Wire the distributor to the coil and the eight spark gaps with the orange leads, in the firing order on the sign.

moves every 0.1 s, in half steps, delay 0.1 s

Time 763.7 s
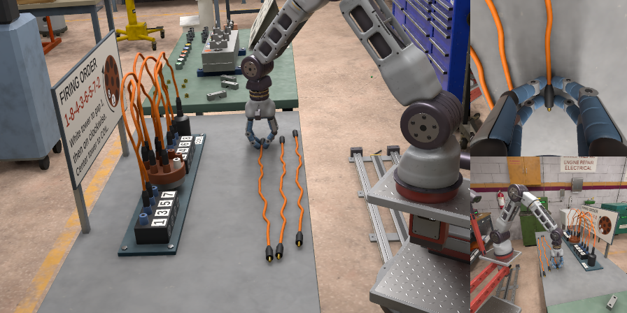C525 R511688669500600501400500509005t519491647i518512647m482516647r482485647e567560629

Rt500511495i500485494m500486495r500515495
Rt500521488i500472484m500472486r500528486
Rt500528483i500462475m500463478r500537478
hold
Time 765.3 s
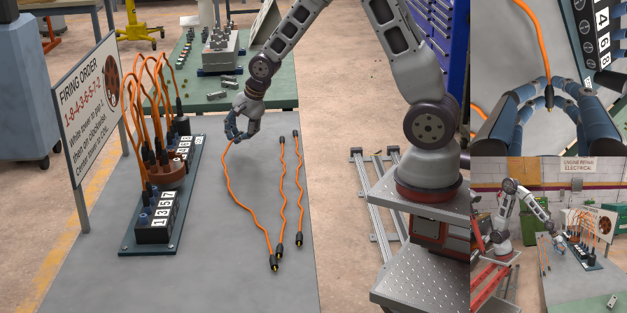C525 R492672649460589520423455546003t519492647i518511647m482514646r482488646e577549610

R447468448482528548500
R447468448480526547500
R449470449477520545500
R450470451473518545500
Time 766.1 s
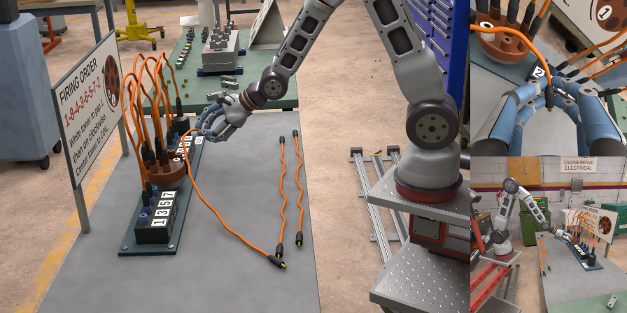C525 R469658629417554515480446582003t519492647i518511647m482514646r482488646e576549604

R461470458455506549500
R464470461452502547500
R467470463450498546500
R467474465455496542500
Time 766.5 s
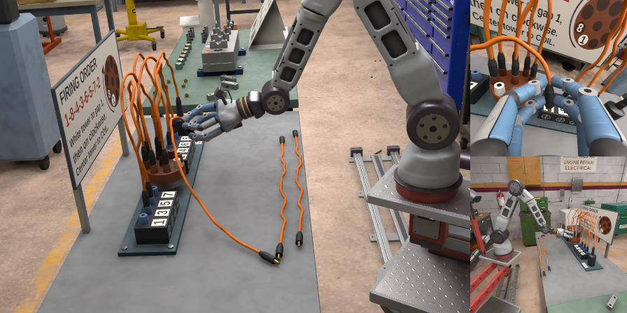C525 R461650619404528506498472596003t519492647i518511647m482514646r482488646e568553604

R468480466463492535500
R467488475475492525500
R464496487
R472502492497498505500
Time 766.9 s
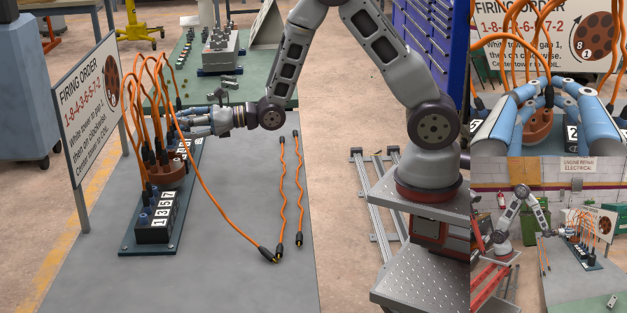C525 R454645612400504497497499600003t519492647i518511647m482514646r482488646e558559605

hold
hold
hold
hold
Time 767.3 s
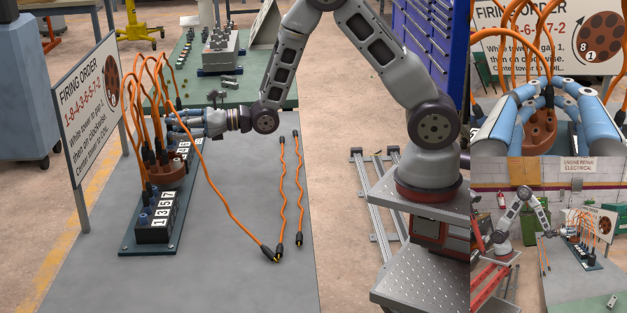C525 R451646611400502496496500600003t519492647i518511647m482514646r482488646e556561605

hold
hold
hold
R497512499501500502500
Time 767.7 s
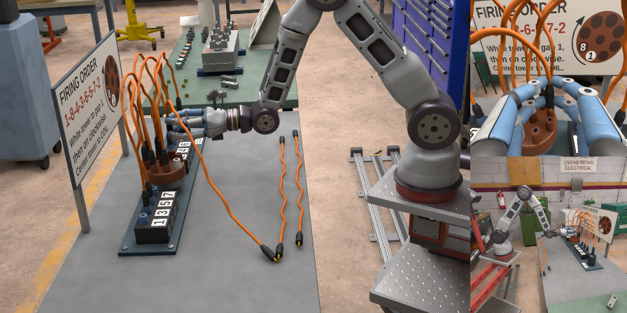C525 R451646611400502496496500600003t519492647i518511647m482514646r482488646e556561605

R496524499501500504500
R494530500502500506500
R496526499
R497524499
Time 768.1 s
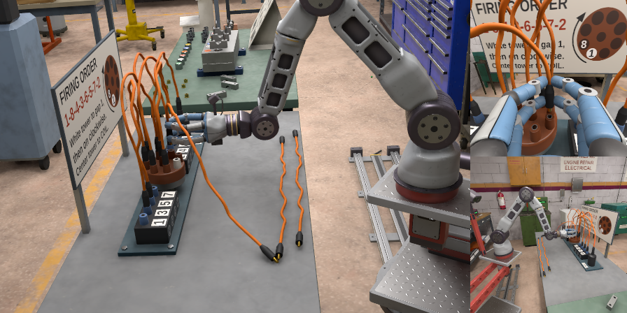C525 R450649611400499496496499600003t519492647i518511647m482514646r482488646e551564606

R499520498
R500520500
R500520500
R503526501
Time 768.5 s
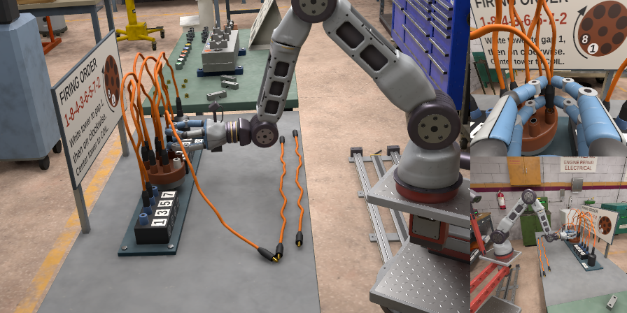C525 R449654611400499496496498600003t519492647i518511647m482514646r482488646e547568606

R503532501
R502532499
R502532499
hold
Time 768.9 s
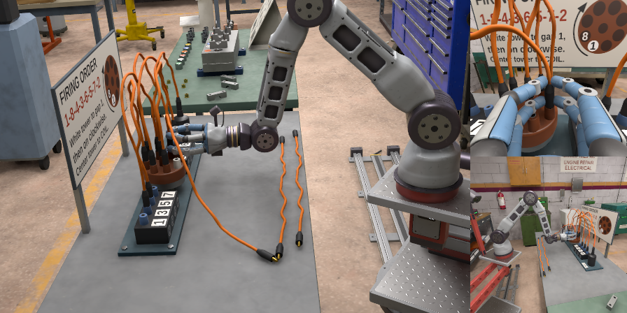C525 R449657611400497496496498600003t519492647i518511647m482514646r482488646e545570607

R502524499501500496500
hold
R502522499
R502510499
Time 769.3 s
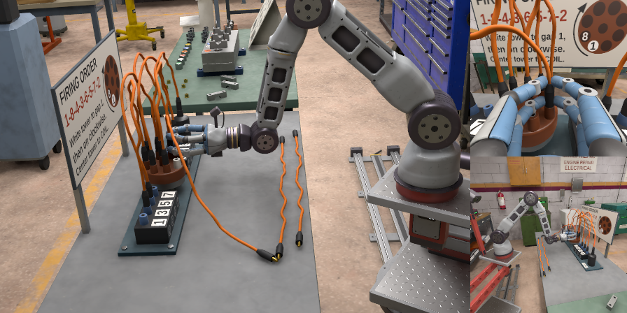C525 R449657611400496496496498600003t519492647i518511647m482514646r482488646e544571607

R500500500
R500496500
R500496500
R500496500
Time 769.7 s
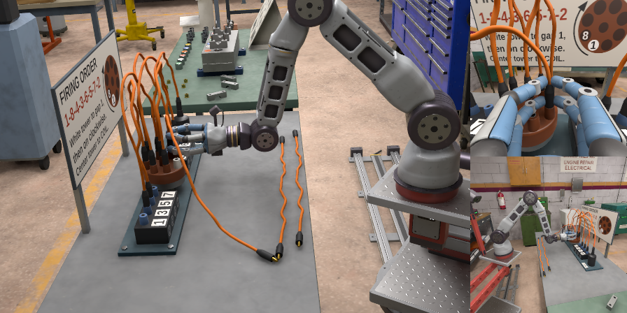C525 R449656611400498496496498600003t519492647i518511647m482514646r482488646e546569607

hold
hold
hold
R500498500t500523486i500467479m500468482r500531482
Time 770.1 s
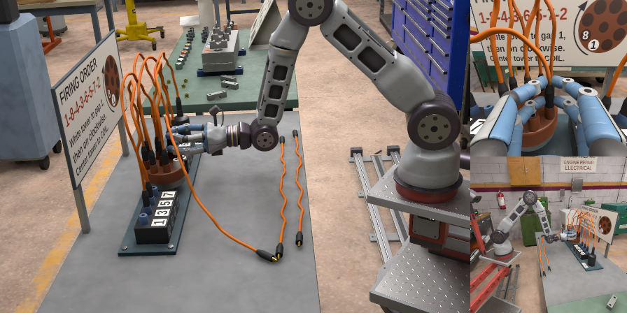C525 R449656611400499496496498600003t519492647i518511647m482514646r482488646e546569607

R500500500t500509494i500483491m500483493r500515493
Rt500493498i500503498m500501499r500498499
R504500501t500489500i500509500m500506501r500492501
R516498499499500498500t500488500i500511500m500507500r500492500
R532496496499500496500t500492501i500509501m500506501r500493501
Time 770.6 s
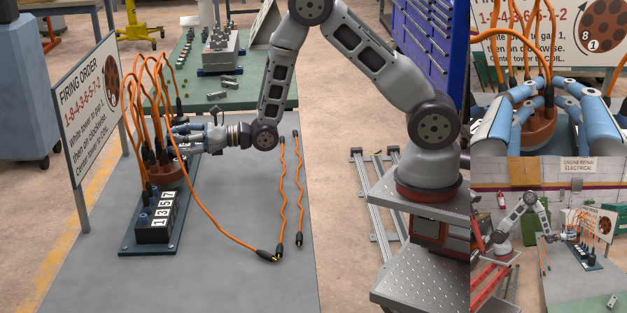C525 R450656611400499496496498600015t519484646i518515646m482517646r482484646e546569607

R553494487497500491500t500498500i500503500m500503500r500497500
R568492477495500485500m500501500
R582490460489498472500m500499500r500501500
R587490444482498459500
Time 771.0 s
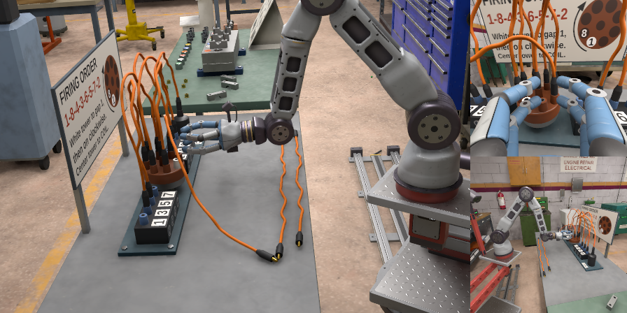C525 R462655608400507496496501600025t519480646i518521646m482521647r482479646e553563605

R585490432478500453500
R576494424477500449500
R565494417476502447500
R560492413477504449500
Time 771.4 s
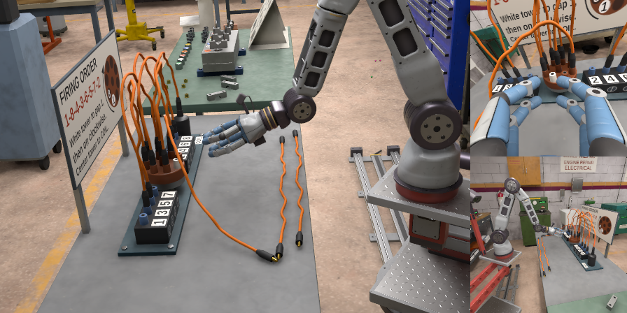C525 R479654593408539492499518598024t519480646i518521646m482520647r482480646e577548596

R553492406477504451500
R548494402477506451500
R542496398482508451500
R539498394484510451500
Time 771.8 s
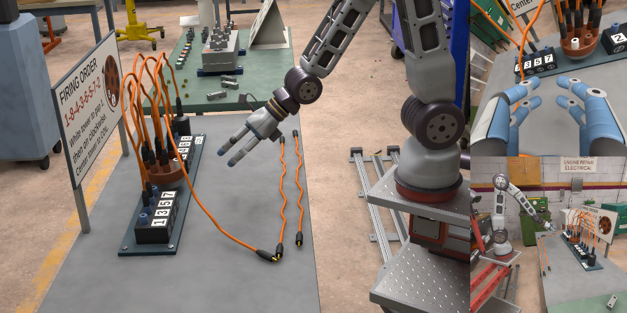C525 R490653574426566487512531594024t519480646i518521646m482520647r482480646e597541590

R538500391486512452500
R534502387490516451500
R534506386496520451500
R532508388499522452500
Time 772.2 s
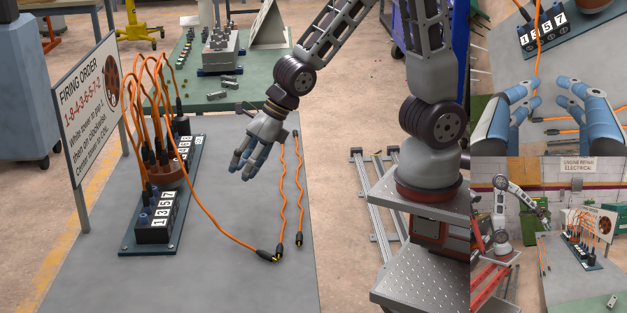C525 R499654552451586487533531589024t519480646i518521646m482520647r482480646e600541586

R533512390503526453500
R534514392506528456500
R536520391512522460500
R539524394513516468500
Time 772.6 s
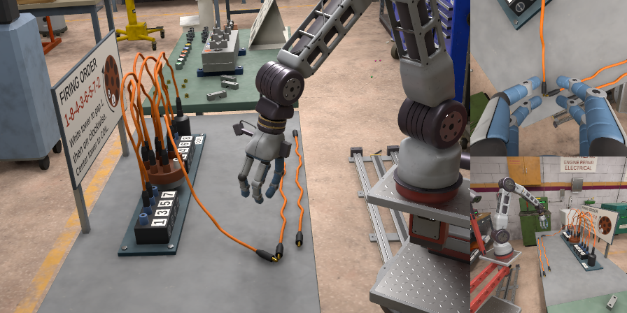C525 R507656529479598497556514581024t519480646i518520646m482520647r482480646e590545575

R539530407511504477500
R537528427508496487500
R526528451504492492500
R518524471503494495500
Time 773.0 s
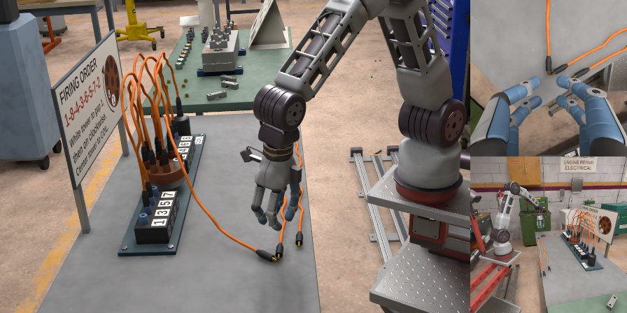C525 R516662512493600506559499581024t519480646i518520646m482520647r482480646e582551561

R508516487
hold
hold
hold
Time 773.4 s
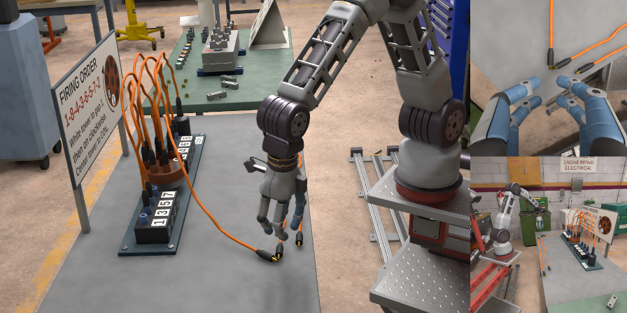C525 R517664509495600507558498582024t519480646i518520646m482520647r482480646e580552558

R503518501497500499500
R508540499496504499500
R512562498496506499500
R514572497496506499500
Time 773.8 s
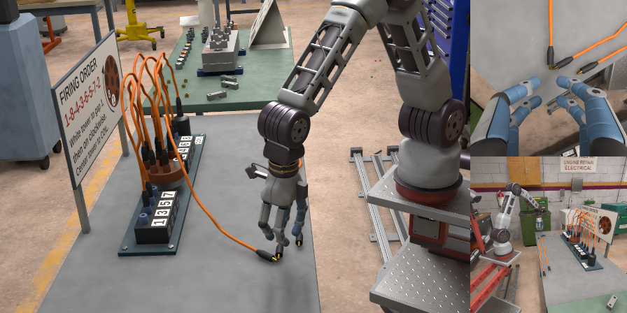C525 R518670509495600505559499581024t519480646i518520646m482520647r482480646e579553557

R508572499496504499500
R504560501496504499500
R502546499
R502532499
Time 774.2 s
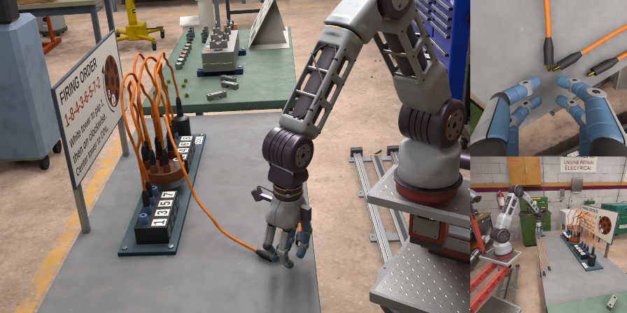C525 R520683509496600502561501579024t519480646i518520646m482520647r482480646e575557553

R500520500
R499512503
R492506507
R484502516
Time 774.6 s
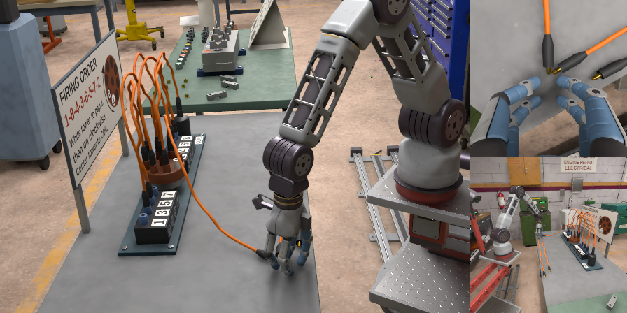C525 R520688509496600502562501579024t519480646i518520646m482520647r482480646e573559552

R472500524
R462500532
R456500533
R458500533i500500501
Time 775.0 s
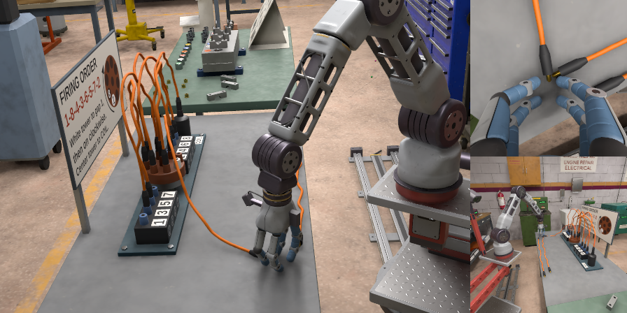C525 R513688514496600502562501579024t519480646i518520646m482520647r482480646e570559554

R467502528
R475502521
R487502511
hold
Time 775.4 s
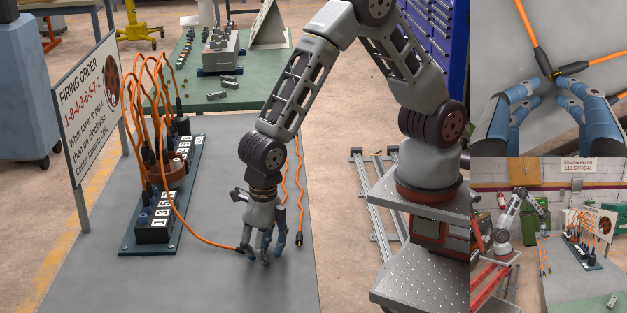C525 R507688519496600502562501579023t519480646i518519647m482520647r482480646e566560556

hold
Ri500502500
hold
hold
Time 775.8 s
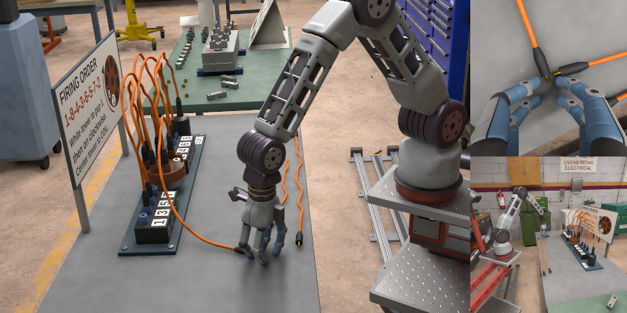C525 R507688519496600502562501579023t519480646i518519646m482520647r482480646e566560556

R502488499499500503500
R503470497497498503500i500503501
R512450492496496506500i500501501
R519440487497496505500
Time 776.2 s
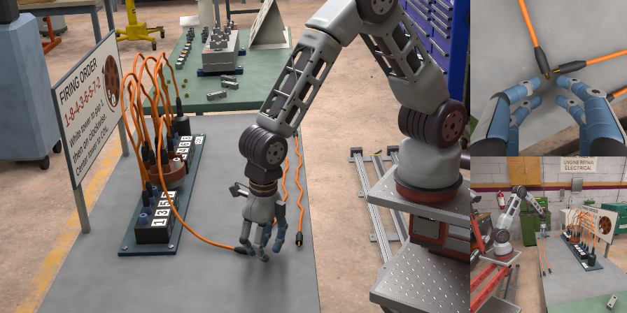C525 R507684519495600501561503579025t519480646i518521647m482520647r482480646e568559557

R520436485503500503500i500499500
R518446484508504499500
R516472484508502497500
R514496485504498499500
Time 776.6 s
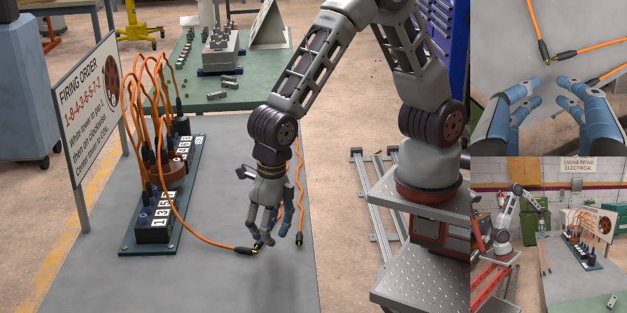C525 R511672516493600503561502579024t519480646i518521647m482520647r482480646e576554560

R510508491
hold
hold
hold
R499498503502492499500
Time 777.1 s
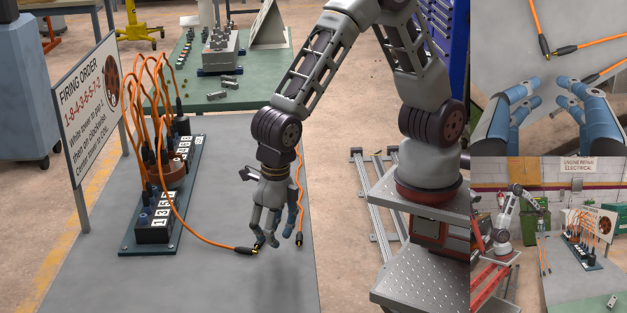C525 R513673514493600504560501580024t519480646i518520647m482520647r482480646e576554559

R495496504501482497500
R494496506503468497500
R494498508505456496500
R496498508504440494500
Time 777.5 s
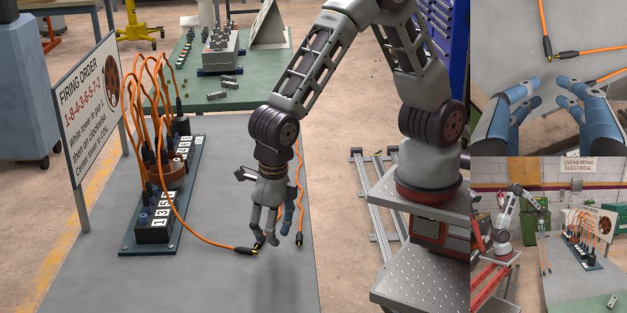C525 R512672515494600505546498589024t519480646i518520647m482520647r482480646e576554559

R494498506504430492500
R492498507506424492500
R494500506506424492500
R494500508505424490500
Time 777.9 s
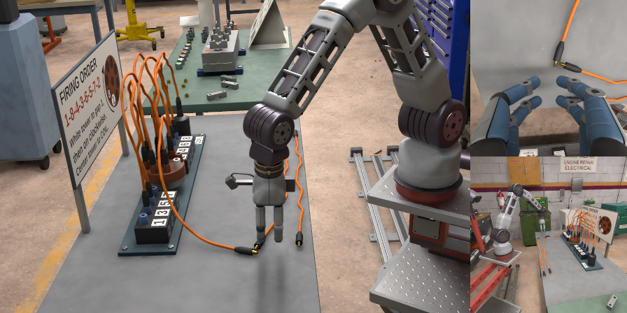C525 R511672517496600507498493600024t519480646i518520647m482520647r482480646e575555559

R494500508503422491500
R494500508503422491500
R494500508503424491500
R492500507501424491500
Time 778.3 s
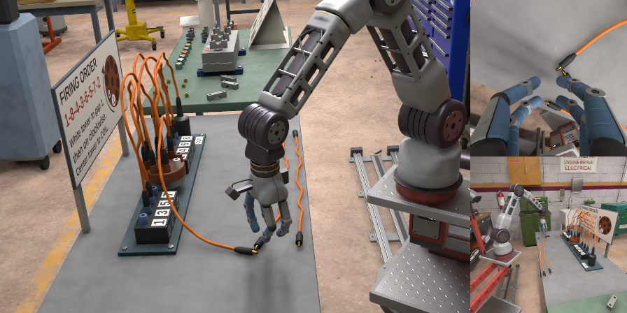C525 R510672519499600508445492583024t519480646i518520647m482520647r482480646e573555559

R492500509501422491500
R494498508501422489500
R494500508501424489500
R492498509499424490500
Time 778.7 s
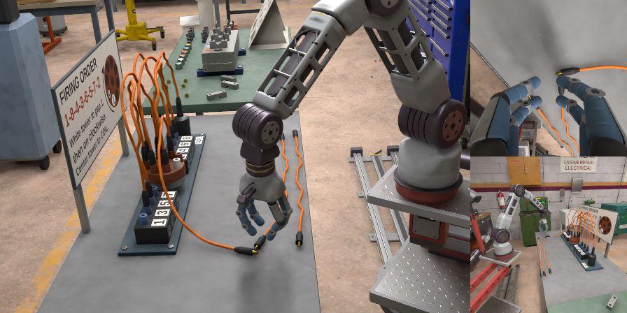C525 R508672520501600509409497542024t519480646i518520647m482520647r482480646e572556559

R492500509499424490500
R492498509499422490500
R492500509499422492500
R492498509497424492500
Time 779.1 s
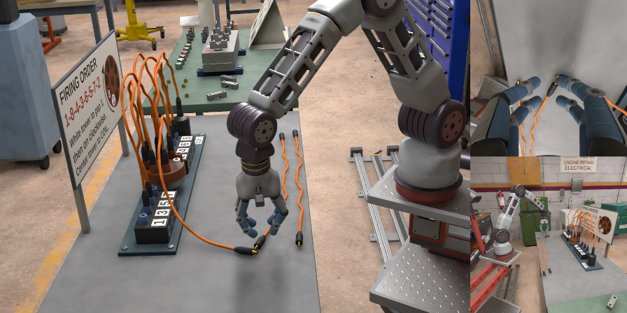C525 R507671522503599510401504488024t519480646i518520647m482520647r482480646e570557559

R494500506497424491500
R494498506497422491500
R494500506497422492500
R494498508497424492500
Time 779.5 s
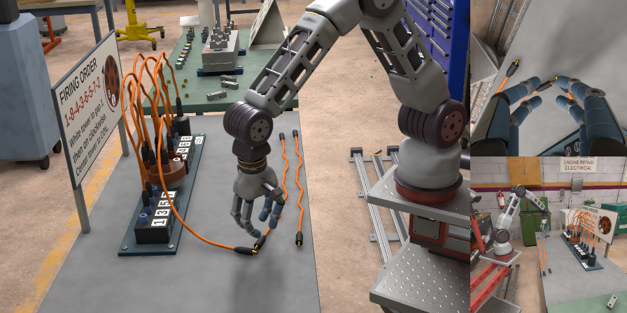C525 R505671524503599510422509438024t519480646i518520647m482520647r482480646e569557560

R494498508497424491500
R494496506495422491500
R496498506496422493500
R496498506496422493500
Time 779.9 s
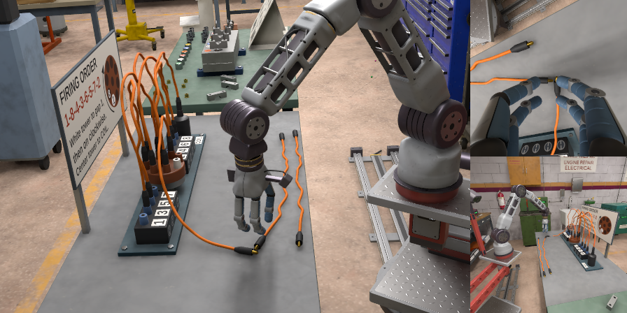C525 R504671525504600509467510406024t519480646i518520647m482520647r482480646e569557561

R495498504496424493500
R495496504496424495500
R497496503496422495500
R497498505496422495500
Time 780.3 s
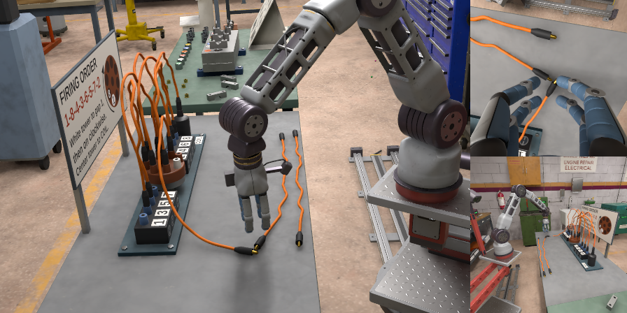C525 R503670526503600508521508403024t519480646i518520647m482520647r482480646e569557562

R497498503496422495500
R499496503496424495500
R498496501496424495500
R498496501496434495500
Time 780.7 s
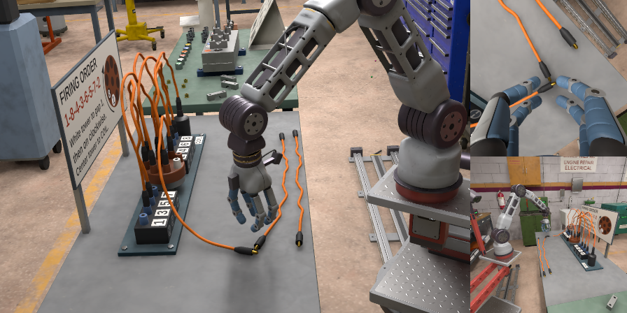C525 R503669527503600508570504428024t519480646i518520647m482520647r482480646e569556562

R498498501497446497500
R499504498499462498500
R499508498499476498500
R499508498
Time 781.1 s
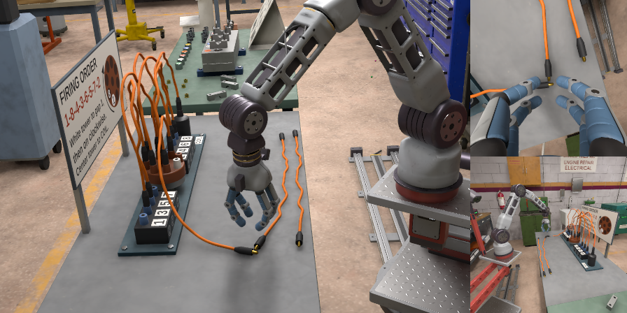C525 R503670526502600507590501457024t519480646i518520647m482520647r482480646e569556563

hold
hold
hold
R505516509
R511532520
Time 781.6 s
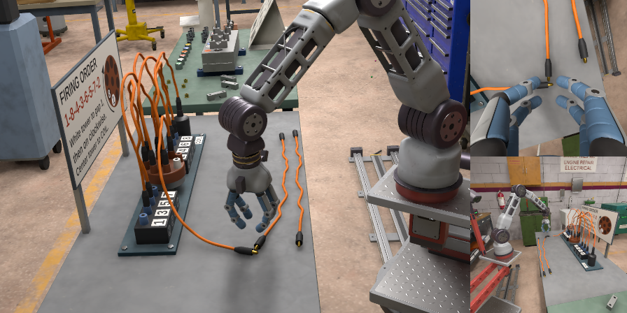C525 R503670526503600507591500459024t519480646i518520647m482520647r482480646e569556562

R514548529498500501500
R514554531496500501500
R513554525
R508546518
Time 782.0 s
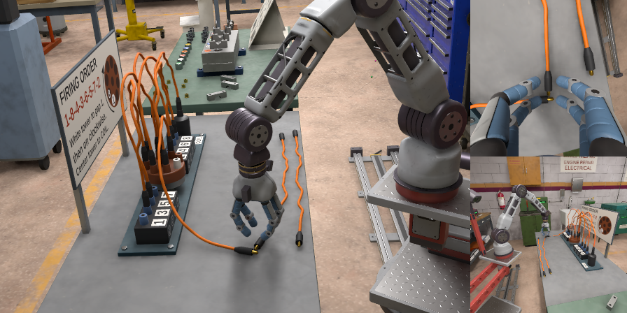C525 R505681532502600505591500459024t519480646i518520647m482520647r482480646e567557563

R503534509
R501522504
R500514500
R500510500
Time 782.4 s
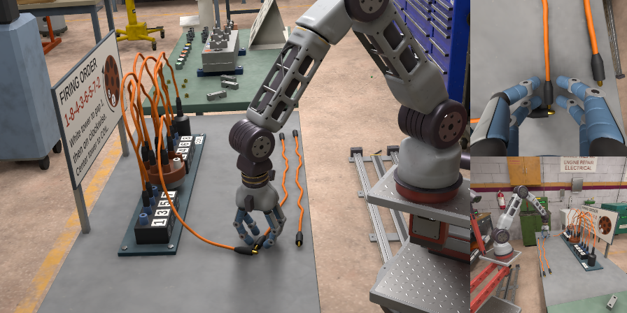C525 R506687534502600505591500459024t519480646i518520647m482520647r482480646e564559563

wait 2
Rt500501500i500497499m500498500r500501500
Rt500505500i500494499m500495500r500505500
Ri500494500
Rt500505500i500495500m500495500r500505500
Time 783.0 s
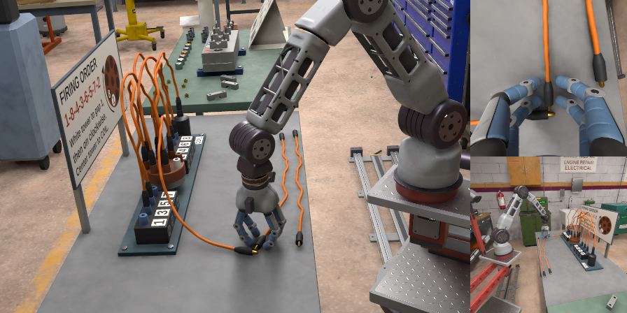C525 R506688534502600505591500459021t519481646i518518646m482519647r482481646e564559562

Rt500505500i500496500m500495500r500505500
Rt500505500i500495500m500495500r500505500
Rt500505500i500495500m500499500r500500499
Rt500505500i500495500m500500499r500499499
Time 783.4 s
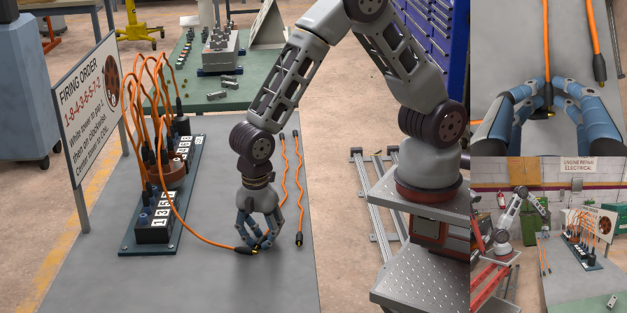C525 R506688534502600505591500459008t519488646i518513647m482515647r482485647e564559562

Rt500501500i500499500m500497499r500503499
Rt500510495i500485493m500483493r500517494
Rt500519490i500472484m500470485r500530486
Rt500525485i500464476m500462477r500538478
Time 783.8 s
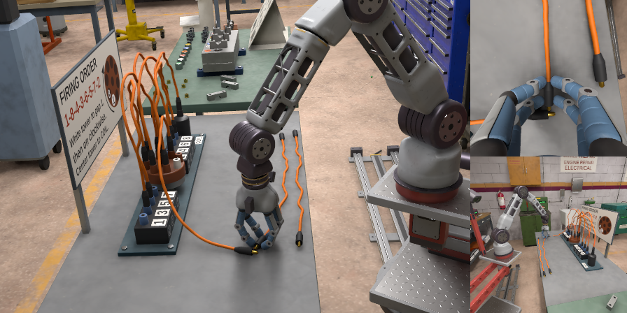C525 R506688534502600505591500459004t519490647i518511647m482514647r482486646e564559562

R500498500i500465477
R497486499499500503500m500463478
R494474500498498507500r500536479
R482472504508488510500
